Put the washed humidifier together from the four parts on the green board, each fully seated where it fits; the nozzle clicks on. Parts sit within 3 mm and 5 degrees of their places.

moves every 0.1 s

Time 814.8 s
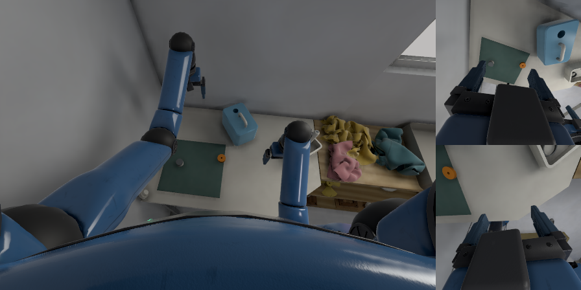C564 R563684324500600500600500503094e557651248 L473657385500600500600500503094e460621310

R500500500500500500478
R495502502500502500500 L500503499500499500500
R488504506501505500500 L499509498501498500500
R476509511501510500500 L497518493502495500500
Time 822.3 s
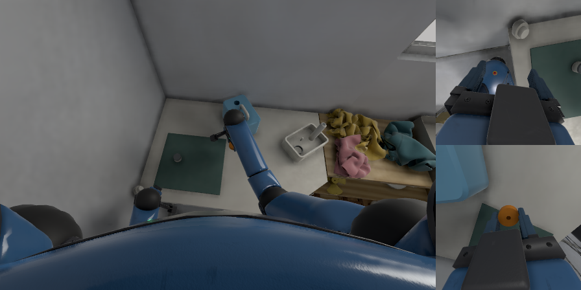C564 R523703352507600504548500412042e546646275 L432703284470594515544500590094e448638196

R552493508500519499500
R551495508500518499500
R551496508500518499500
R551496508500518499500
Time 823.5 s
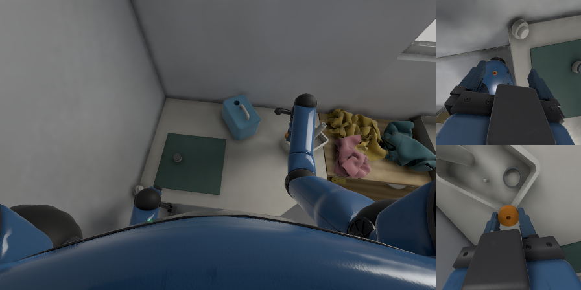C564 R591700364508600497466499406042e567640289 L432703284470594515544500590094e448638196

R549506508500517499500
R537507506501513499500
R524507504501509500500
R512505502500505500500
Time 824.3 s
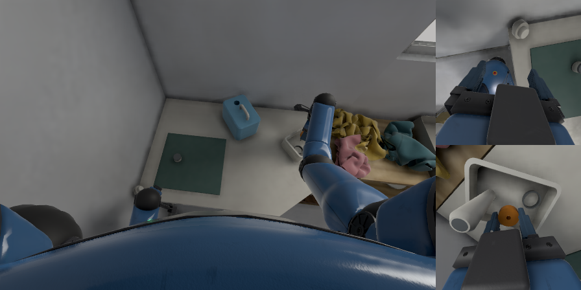C564 R609705367508600495445500416042e576634296 L432703284470594515544500590094e448638196

hold
R500501500
R500504501500501501500
R500507501
R500510500501500500500
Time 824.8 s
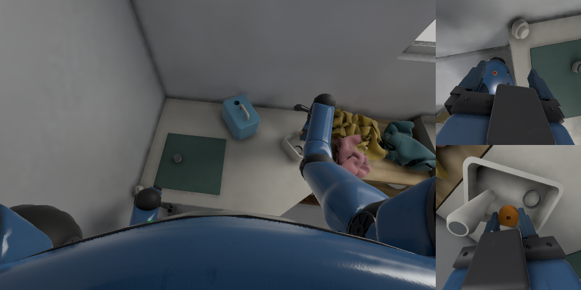C564 R609706368507600495445499417042e576633297 L432703284469594515544500590094e448638196

R500513500
R500514500
R500513500
R500512499
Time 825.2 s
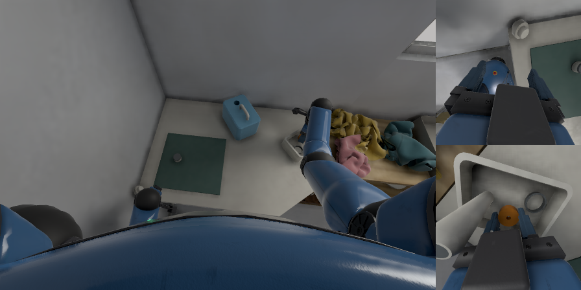C564 R609712368507600496445500417042e577632298 L432703284469594515544500590094e448638196

R500510500
R500509501
R500506500
R500503500
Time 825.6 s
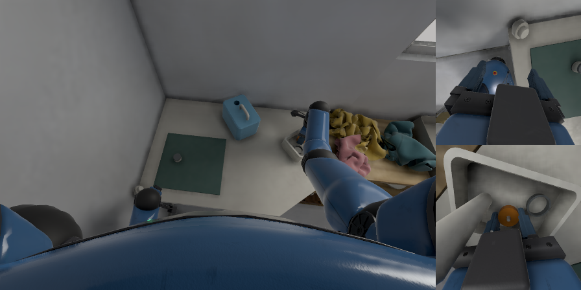C564 R609716368507600496445500416042e577631300 L432703284469594515544500590094e448638196

R500501500
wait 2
R500500500500500500514
R500500500500500500508
hold
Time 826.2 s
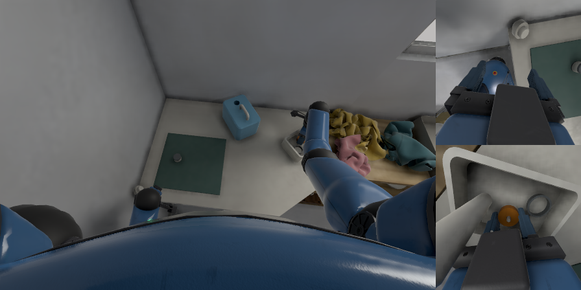C564 R609717368507600496445500416042e577631300 L432703284469594515544500590094e448638196

hold
hold
R500500500
R500495499
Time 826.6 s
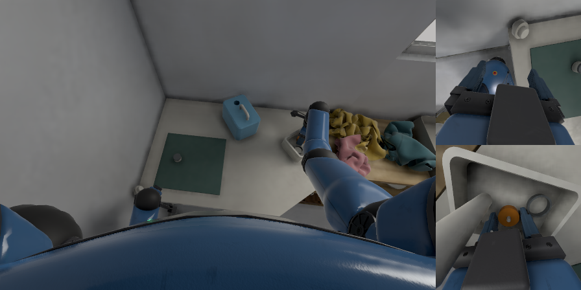C564 R609717368507600496445500416050e577631300 L432703284469594515544500590094e448638196

R500486499
R499476499
R498469499
R491471497500500502500
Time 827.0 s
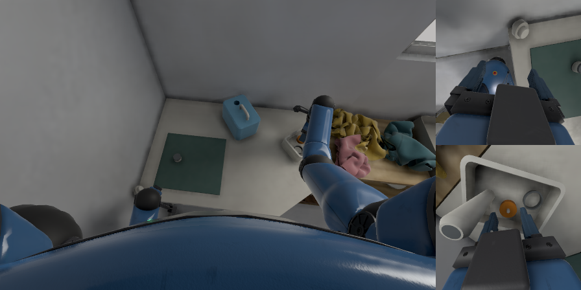C564 R608706367507600496445501416050e576634296 L432703284469594515544500590094e448638196

R479480492501499503500
R466488487502499504516
R455492483503499505500
R448494482503498505500
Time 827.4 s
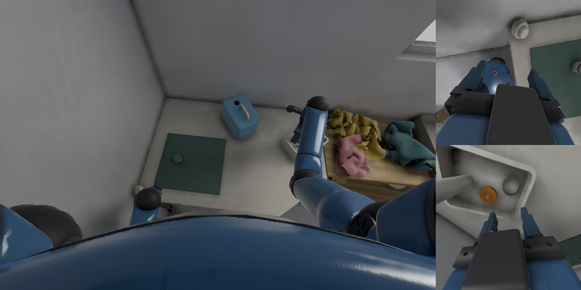C564 R592700361501600500446501416060e569641286 L432703284469594515544500590094e448638196

R445497482503498505500
R445499483502499505500
R445500484502499505500
R444500485502498505500
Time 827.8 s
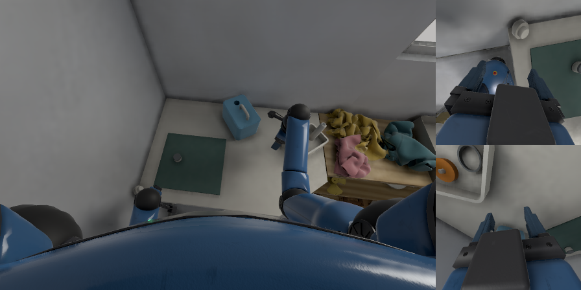C564 R568699354494600504448500414066e561647274 L432703284469594515544500590094e448638196

R445501486502498505500
R445501487502499505500
R444502488502499504500
R444502489502499504500
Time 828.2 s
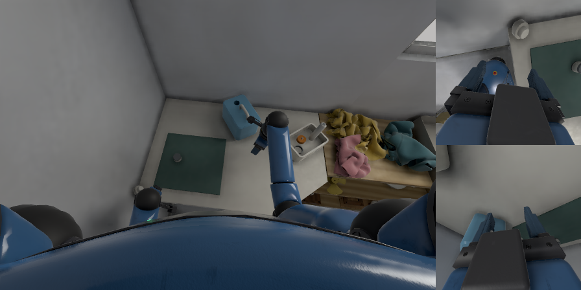C564 R544700348488599507450500413066e556649265 L432703284469594515544500590094e448638196

R444502490502499504500
R444503491502499504500
R445503492502499504500
R445503493
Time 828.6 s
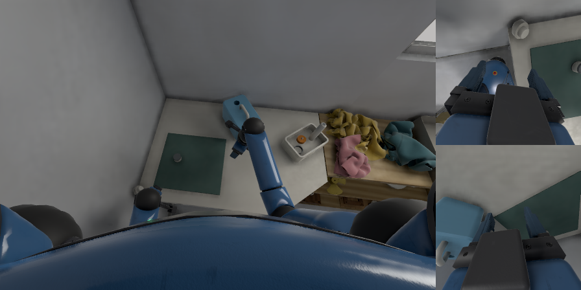C564 R523701344484598509451500413066e553650261 L432703284469594515544500590094e448638196

R444504494501500503500
R443504495501499503500
R443504497501499503500
R444505498501499503500
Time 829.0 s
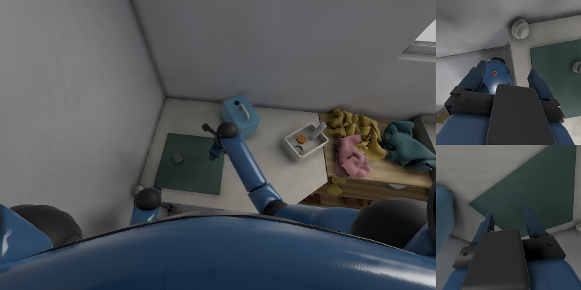C564 R496703341480597511452500412066e547649265 L432703284469594515544500590094e448638196

R444505499
R444505499501500502500
R444506500501500502500
R445507502
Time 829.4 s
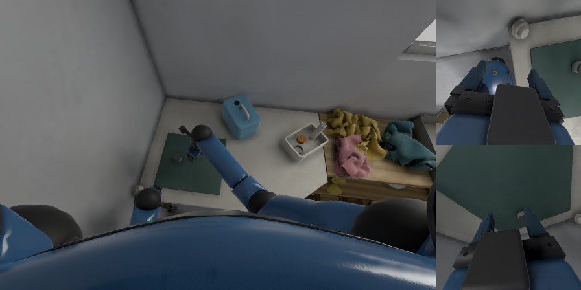C564 R471706341478597512452500412066e537645271 L432703284469594515544500590094e448638196

R445508503
R451508503501500501500
R462508503
R476507502
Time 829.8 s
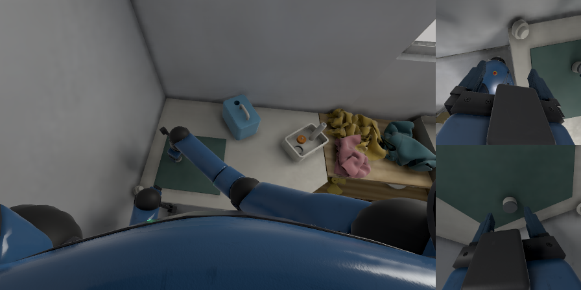C564 R453709341478597512452500412066e524638279 L432703284470594515544500590094e448638196

R489505501
R497503501
hold
hold
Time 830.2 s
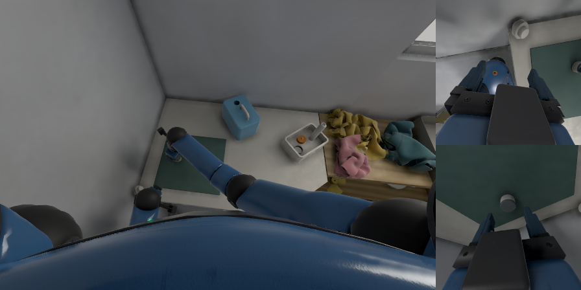C564 R451710342478597512452500412066e521636281 L432703284469594515544500590094e448638196

hold
R500502500
R500506500500499501500
R500511500
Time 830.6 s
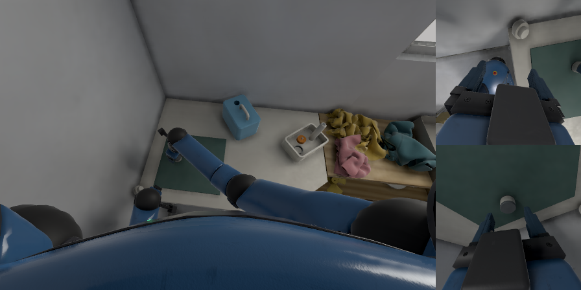C564 R451712342477596512453500412066e521636281 L432703284470594515544500590094e448638196

R500514500500500500490
R500514500
R500512500500500500480
R500508500
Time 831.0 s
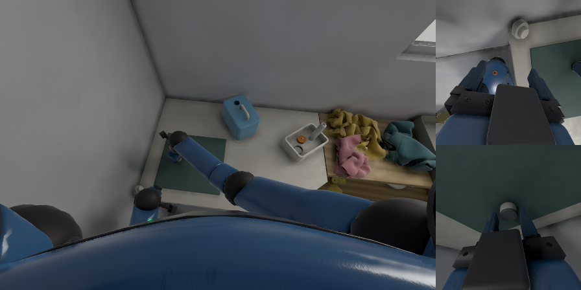C564 R451718342477597512453500412046e519635283 L432703284469594515544500590094e448638196

R500505500
hold
hold
R500499500500500500487
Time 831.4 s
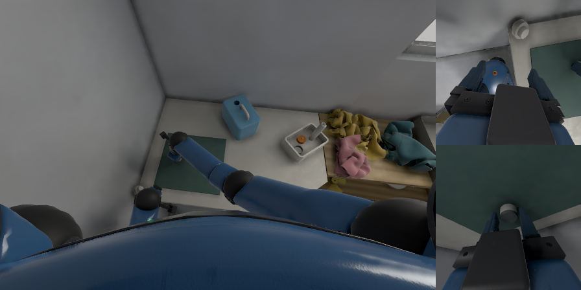C564 R451719342477597512453500412039e518634283 L432703284469594515544500590094e448638196

R500500500
hold
hold
R500499500500500500495
R500495500
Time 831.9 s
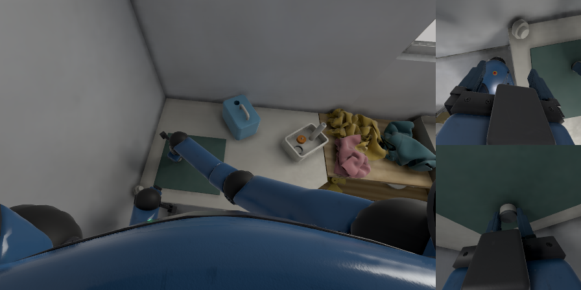C564 R451719342477597512453500412036e519634283 L432703284470594515544500590094e448638196

R500488500
R500479500
R500473499
R500476499
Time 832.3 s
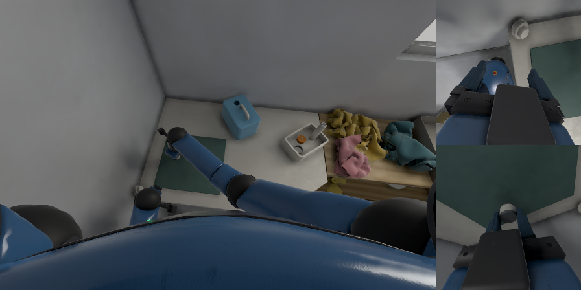C564 R451709342477596512453500412036e521636281 L432703284470594515544500590094e448638196

R500485500
R500493500
hold
hold
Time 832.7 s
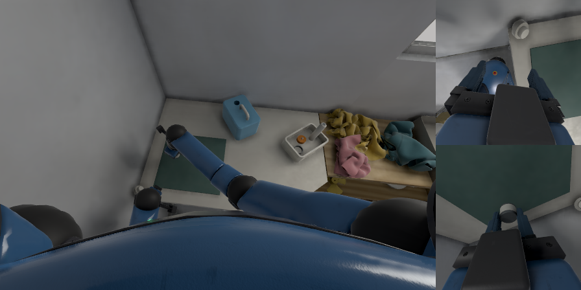C564 R451707342477597512453500412036e522637280 L432703284470594515544500590094e448638196

R502498500500499500500
R507496501500498500500
R523493502500495500500
R539490502500491500500
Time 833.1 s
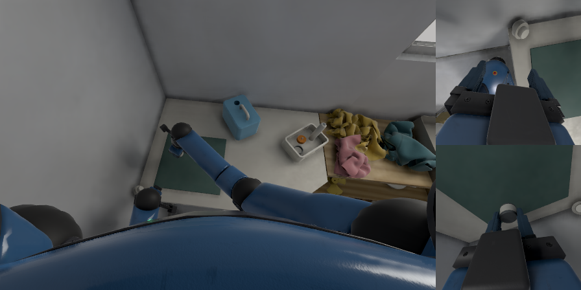C564 R458704342476597511458500409036e525639279 L432703284470594515544500590094e448638196

R548490502500489500500
R551491503500488500500
R552492503499488500500
R552493503499488499500
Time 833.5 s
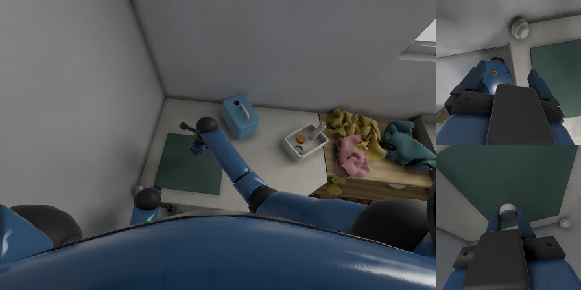C564 R479700344474596506475499403036e537645274 L432703284469594515544500590094e448638196

R552494503500488499500
R552494503500488500500
R553494503500488500500
R553494503500488499500
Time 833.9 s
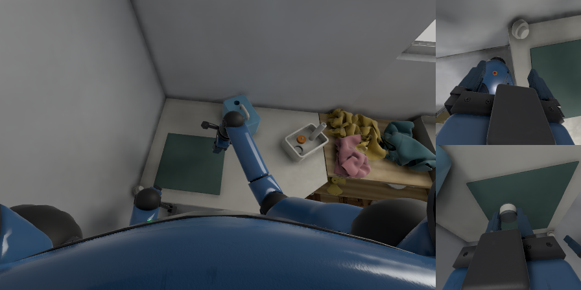C564 R500698345473596502491500400036e547647271 L432703284470594515544500590094e448638196

R553495503500488499500
R553495503499488499500
R552496503499488500500
R552496504500488500500
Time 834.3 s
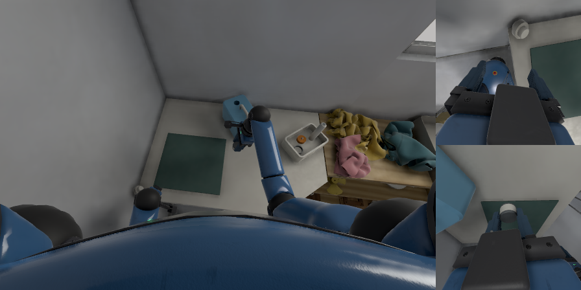C564 R526696347473596497511500401036e552648270 L432703284470594515544500590094e448638196

R553496504500488499500
R553496503500488499500
R553497503500488499500
R553498504500488499500
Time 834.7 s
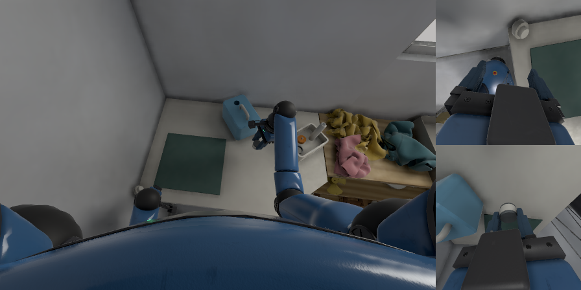C564 R549694349475596492529500404036e558647273 L432703284470594515544500590094e448638196

R553498504500489499500
R553498504500489500500
R553500503500488500500
R553501503500488499500
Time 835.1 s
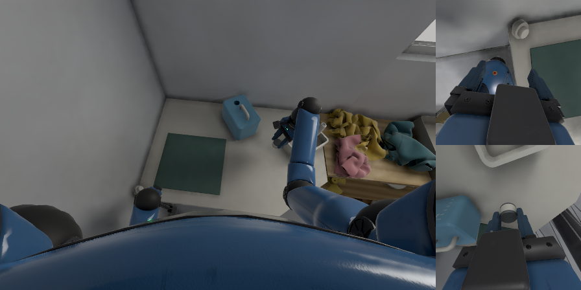C564 R572694351476596488546500411036e565645280 L432703284470594515544500590094e448638196

R553502503500488499500
R553503503500488499500
R551507504500489499500
R546510503500489499500
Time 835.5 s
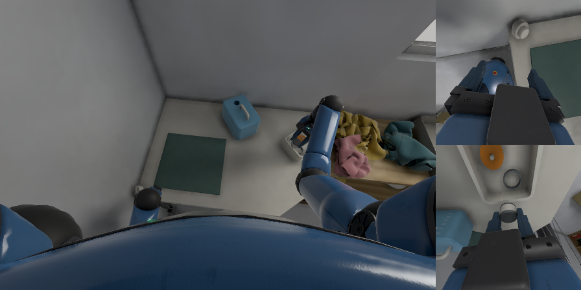C564 R594696352479596484561500420036e574640287 L432703284470594515544500590094e448638196

R533511502500492499500
R519510502500495499500
R509508501500497499500
R503506500
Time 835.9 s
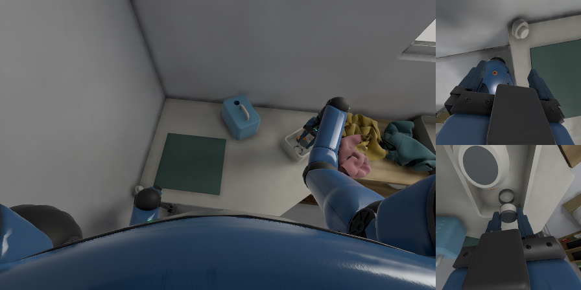C564 R602701353481597482566499425036e578636292 L432703284469594515544500590094e448638196

R500503500500499500500
hold
hold
hold
R500501500501500500500
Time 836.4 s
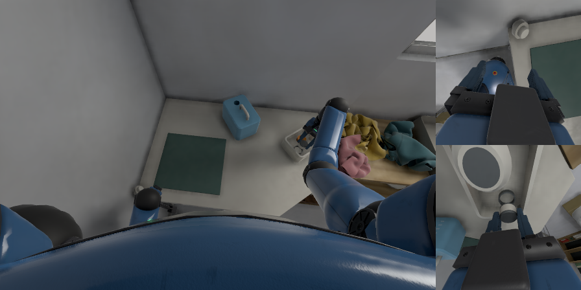C564 R602701353481597482567500426036e579636292 L432703284469594515544500590094e448638196

R499504500
R499508500
R499511499500501500500
R500512500
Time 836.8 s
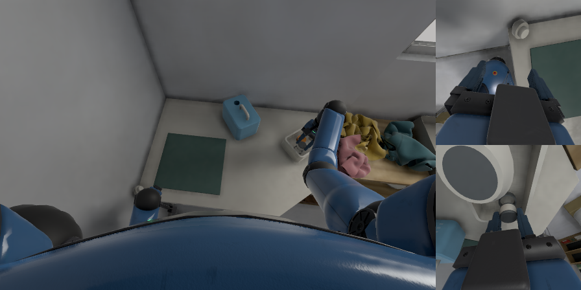C564 R602705353481597483566500425036e579636292 L432703284470594515544500590094e448638196

R500513500
R500513500
R500512500
R500510500
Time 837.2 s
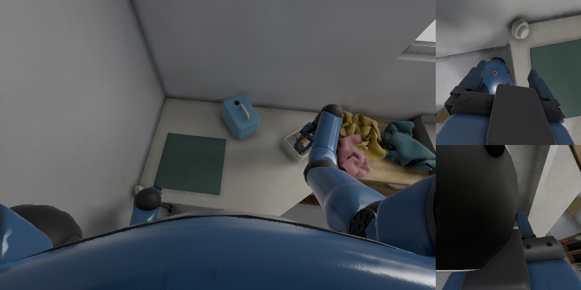C564 R602711353481597483566500425036e579635293 L432703284469594515544500590094e448638196

R500509500
R500506500
R500503500
R500501500
hold
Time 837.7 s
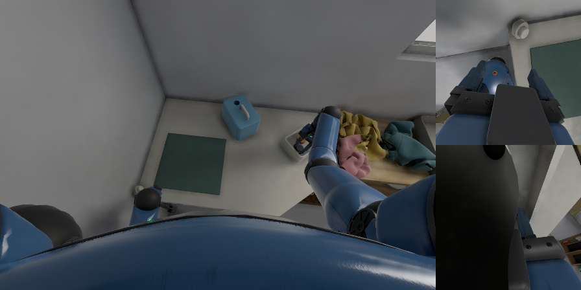C564 R602713353481597483566500425036e580635294 L432703284469594515544500590094e448638196

hold
R500501500500500500514
R500501500500500500509
hold
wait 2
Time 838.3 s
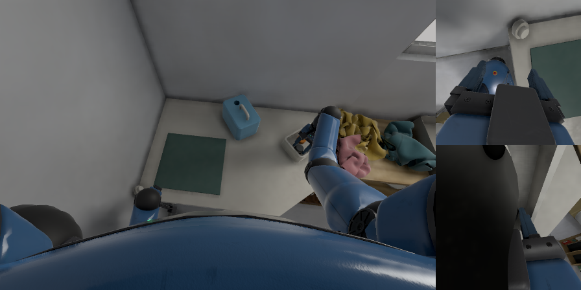C564 R602713353481597483566500425045e580634294 L432703284469594515544500590094e448638196

hold
R500494500
R500486499
R499480500501499500500
